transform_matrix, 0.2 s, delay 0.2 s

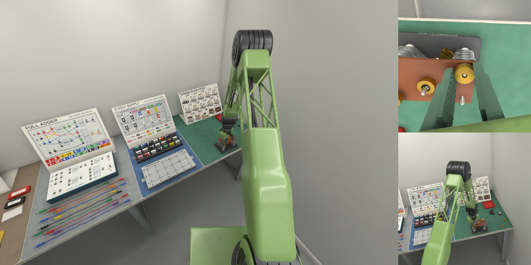R 779 -13 85, 1 0 -100, -72 70 -1, 25. Base. Head -1 44. Camera 22 193 919, 72 -1 -69, -2 -100 0
matrix: -0.696 -0.718 0.008 0.779 -0.718 0.696 -0.001 -0.013 -0.005 -0.006 -1.000 0.085; gripper: 0.025
base: 0.000 0.000 0.000
head: -0.020 0.760

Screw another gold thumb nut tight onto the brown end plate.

matrix: -0.705 -0.709 0.005 0.779 -0.709 0.705 -0.001 -0.013 -0.003 -0.005 -1.000 0.085; gripper: 0.040
head: -0.023 0.760
